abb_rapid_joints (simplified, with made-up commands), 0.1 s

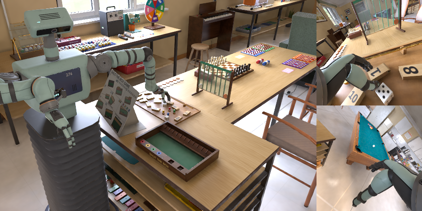R joints 94 74 -71 128 101 -95 107, 433 -174 381, 0 0 -100, 100 0 0, 81, tips 13 -10 103, 20 89 104, 5 90 105. L joints 20 92 -123 79 141 41 57, 33 762 22, 39 13 -91, 30 -95 0, 37, tips 13 -15 104, 20 -64 105, 5 -65 106. Torso joints 334. Base. Camera 1229 -469 973, -63 60 -50, 69 73 1
T_ROB_R: MoveAbsJ [93.9,74.4,-71.0,128.4,101.0,-95.4,107.0], v10, fine, tool0;
T_ROB_R: g_MoveTo 80.6;
T_ROB_R: Set_thumb [12.6,-10.3,103.3];
T_ROB_R: Set_index [19.9,88.9,104.3];
T_ROB_R: Set_middle [5.3,89.6,105.3];
T_ROB_L: MoveAbsJ [20.2,91.6,-123.1,78.7,141.3,40.5,56.9], v10, fine, tool0;
T_ROB_L: g_MoveTo 37.0;
T_ROB_L: Set_thumb [12.7,-14.7,104.3];
T_ROB_L: Set_index [19.9,-63.9,105.2];
T_ROB_L: Set_middle [5.5,-64.7,105.6];
Set_torso [334.2];
Set_base [0.0,0.0,0.0];

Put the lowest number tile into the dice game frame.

T_ROB_R: Set_index [20.0,88.9,104.3];
T_ROB_R: Set_middle [5.4,89.6,105.3];
T_ROB_L: MoveAbsJ [20.2,91.5,-123.1,78.7,141.2,40.4,57.0], v10, fine, tool0;
T_ROB_L: g_MoveTo 30.4;
T_ROB_L: Set_thumb [12.7,-18.7,104.3];
T_ROB_L: Set_index [19.9,-60.4,105.2];
T_ROB_L: Set_middle [5.5,-60.2,105.0];
